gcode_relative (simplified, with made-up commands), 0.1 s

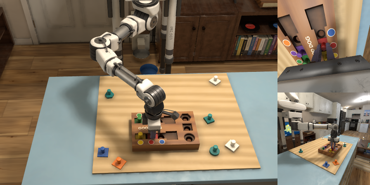R 826 8 72, 0 1 -100, 100 1 0, 17. Base. Camera 1606 -74 1093, -71 2 -71, 3 100 0

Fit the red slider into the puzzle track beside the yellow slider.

G91 G1 X0.5 Y-1.8 Z0.4 A0.0 B0.0 C0.0 S6.9
